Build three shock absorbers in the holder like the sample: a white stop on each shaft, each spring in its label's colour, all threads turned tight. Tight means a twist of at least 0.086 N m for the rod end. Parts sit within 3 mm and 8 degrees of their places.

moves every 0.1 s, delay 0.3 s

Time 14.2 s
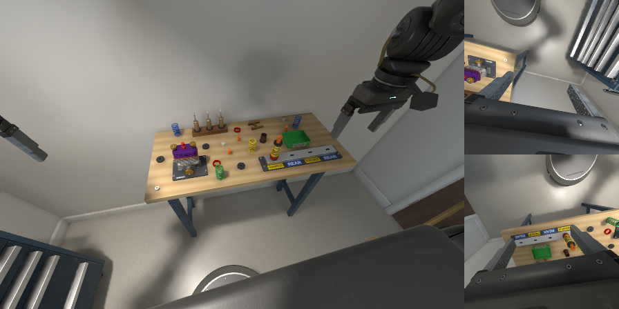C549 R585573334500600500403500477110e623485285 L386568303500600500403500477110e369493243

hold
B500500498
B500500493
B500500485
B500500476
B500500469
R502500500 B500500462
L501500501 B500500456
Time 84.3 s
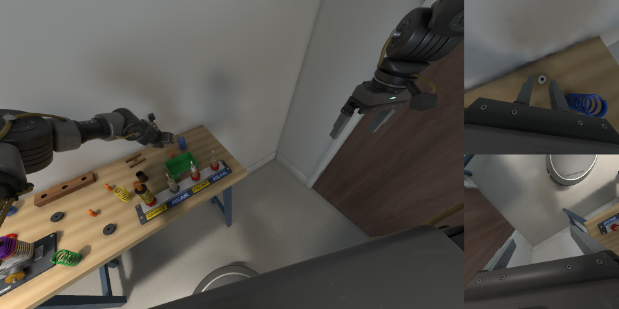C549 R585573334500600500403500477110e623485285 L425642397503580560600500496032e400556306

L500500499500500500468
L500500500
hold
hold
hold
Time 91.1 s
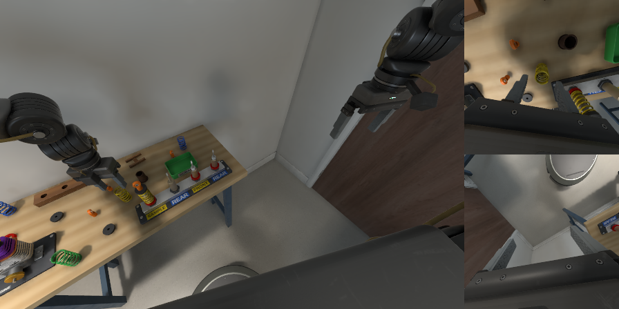C549 R585573334500600500403500477110e623485285 L402625321501600501599499513054e368529277

L500506500
L501515500500500501500
L501522500
L501523500
L501520500
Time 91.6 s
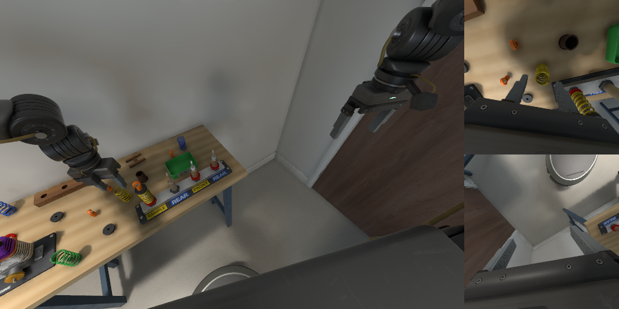C549 R585573334500600500403500477110e623485285 L402627322500600500599499513054e368530278

L501516499
L500510499
L500505500
hold
hold
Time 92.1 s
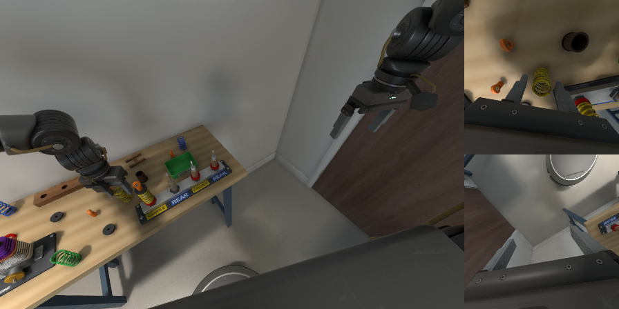C549 R585573334500600500403500477110e623485285 L403636321500600500599500513054e368536281

L500499500500499500460
L500499500500499500460
L500500500500500500460
L500500500500500500460
L500500500500500500467
hold
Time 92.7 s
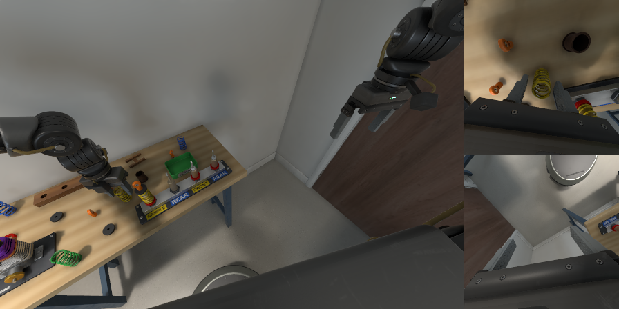C549 R585573334500600500403500477110e623485285 L402636322500600500599500514045e368536281

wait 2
L503487500
L508473502
L521461507e514471506
L535458510e523470514
L546457514e531470520
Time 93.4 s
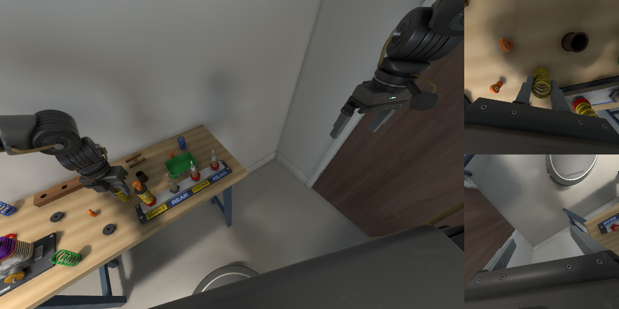C549 R585573334500600500403500477110e623485285 L403633322500600500599500514033e369536281

L550461515e534474521
L552463516
L551463515
L551462515
L551462515500501500500
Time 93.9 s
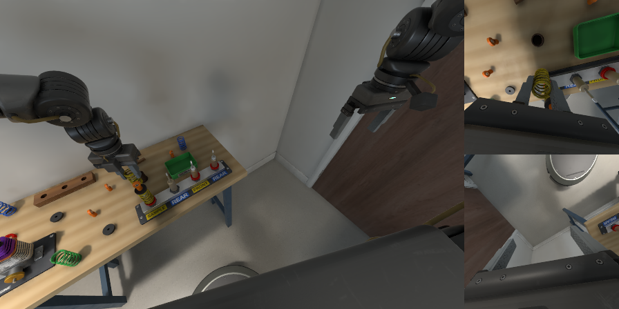C549 R585573334500600500403500477110e622485285 L422614328500600500599500514033e379522287

L552462516e549469511
L551463515e552467507
L549464515e551472505
L545470513e545483505
L536485511e536493506
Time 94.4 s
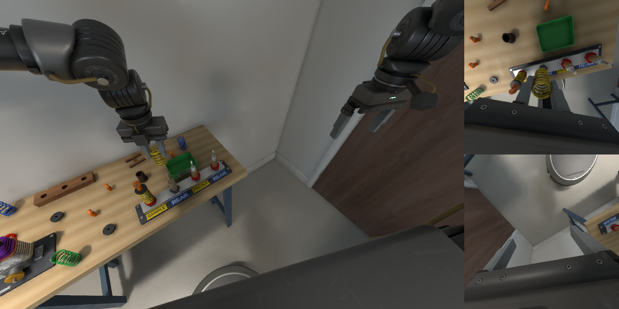C549 R585573334500600500403500477110e623485285 L447595335499600500599501513033e400510295

L527501509500500499500
L515520505
L507532502
L502534500
L500527500
